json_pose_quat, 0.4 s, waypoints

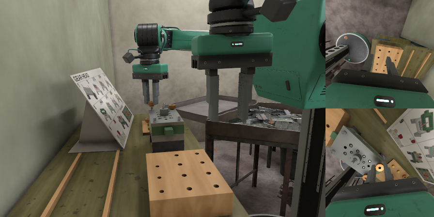R 538 -67 989, 1 0 -100, 78 -62 0, 23. L 456 329 1044, -1 0 -100, 100 -7 -1, 39. Camera 617 655 1141, -15 -96 -24, -99 17 -4
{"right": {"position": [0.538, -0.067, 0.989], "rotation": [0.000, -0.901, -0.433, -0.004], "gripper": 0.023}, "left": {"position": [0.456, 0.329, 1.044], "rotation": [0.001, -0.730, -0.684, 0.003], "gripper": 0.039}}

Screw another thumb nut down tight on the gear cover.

{"right": {"position": [0.538, -0.068, 0.980], "rotation": [0.000, -0.901, -0.434, 0.001], "gripper": 0.000}, "left": {"rotation": [0.001, -0.730, -0.684, 0.002]}}
